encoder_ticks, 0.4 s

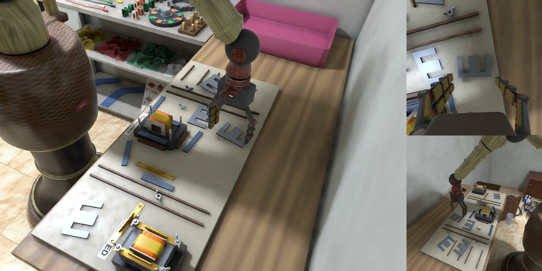R joints -6 41 25 72 0 42 -72, 711 74 58, 0 0 -100, 98 -20 0, 106. Torso joints 260. Base. Camera 875 -547 692, -26 64 -72, 91 41 4
1979,2511,2330,2866,2048,2527,1223,106,260,0,0,2048

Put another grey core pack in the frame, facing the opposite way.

1979,2519,2321,2873,2049,2521,1223,106,260,0,0,2048
